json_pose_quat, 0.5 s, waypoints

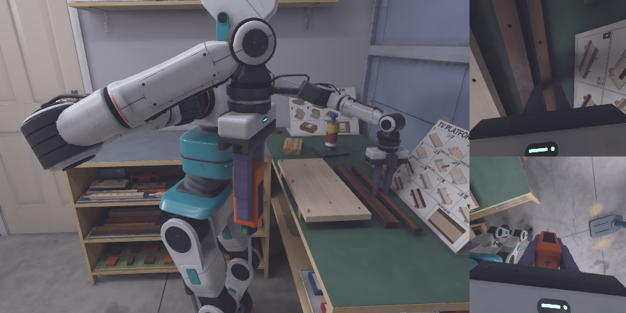R 298 -421 283, 0 0 -100, -1 -100 0, 42. L 558 247 25, 1 0 -100, 91 42 1, 25. Base. Camera 450 -829 542, -37 85 -36, 92 39 -2
{"right": {"position": [0.298, -0.421, 0.283], "rotation": [0.002, 1.000, -0.007, -0.001], "gripper": 0.042}, "left": {"position": [0.558, 0.247, 0.025], "rotation": [0.002, 0.540, 0.842, 0.002], "gripper": 0.025}, "base": [0.000, 0.000, 0.000]}

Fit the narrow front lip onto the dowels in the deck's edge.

{"right": {"position": [0.298, -0.421, 0.284], "gripper": 0.032}, "left": {"position": [0.521, 0.203, 0.084], "rotation": [0.001, 0.540, 0.842, 0.001], "gripper": 0.000}}
